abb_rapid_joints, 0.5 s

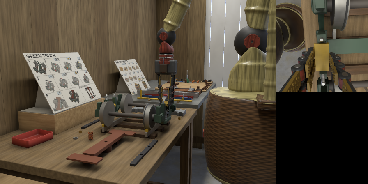R joints 1 -9 42 121 0 25 -91, 371 -6 142, 0 0 -100, 100 0 0, 28. Torso joints 259. Base. Camera 62 1103 364, 37 -92 -16, -93 -37 -1
MoveAbsJ [1.1,-8.5,41.8,121.3,-0.1,25.5,-91.0], vmax, fine, tool0;
g_MoveTo 28.1;
Set_torso [258.9];
Set_base [0.0,0.0,0.0];

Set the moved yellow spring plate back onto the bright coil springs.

MoveAbsJ [0.8,-6.1,44.5,120.3,-1.0,20.8,-89.9], vmax, fine, tool0;
g_MoveTo 19.7;
Set_base [0.0,-0.1,0.0];
